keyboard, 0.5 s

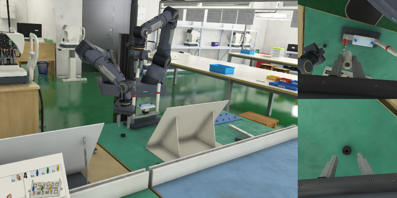R -101 569 1489, 0 100 0, -96 0 26, 46. L -46 284 1664, 0 100 0, 71 0 70, 21. Base. Camera 1389, 2 26 96, 100 -7 0

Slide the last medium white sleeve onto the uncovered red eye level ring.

L> a10 f11 s3 x21
